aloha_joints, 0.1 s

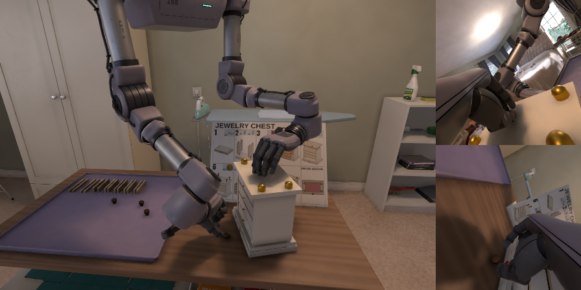R joints 2 -2 66 45 -92 -161, 294 -103 866, 23 48 -85, -81 58 11, 17, tips 15 24 124, 22 68 125, 5 44 74, -11 40 66, -27 37 59. L joints -1 -7 91 66 -93 -91, 347 0 1028, -3 -58 -81, 5 81 -58, 1, tips 16 -40 122, 21 -56 125, 5 -56 125, -12 -56 122, -30 -58 110. Torso joints 734. Base. Camera 716 -491 1329, -69 63 -35, 68 73 -2
[-0.019, -0.119, 1.593, 1.149, -1.632, -1.587, 0.01, 0.016, -0.040, 0.122, 0.021, -0.056, 0.125, 0.005, -0.056, 0.125, -0.012, -0.056, 0.122, -0.030, -0.058, 0.110, 0.036, -0.036, 1.150, 0.792, -1.611, -2.815, 0.18, 0.015, 0.024, 0.124, 0.022, 0.068, 0.125, 0.005, 0.044, 0.074, -0.011, 0.040, 0.066, -0.027, 0.037, 0.059, 0.734, 0.000, 0.000, 0.000]

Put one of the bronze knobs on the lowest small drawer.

[-0.018, -0.117, 1.576, 1.140, -1.623, -1.602, 0.35, 0.009, -0.007, 0.126, 0.021, -0.056, 0.125, 0.005, -0.056, 0.125, -0.011, -0.056, 0.122, -0.030, -0.058, 0.110, 0.032, -0.036, 1.158, 0.793, -1.614, -2.813, 0.17, 0.015, 0.023, 0.124, 0.022, 0.068, 0.125, 0.005, 0.044, 0.075, -0.011, 0.040, 0.066, -0.027, 0.038, 0.059, 0.733, 0.000, 0.000, 0.000]
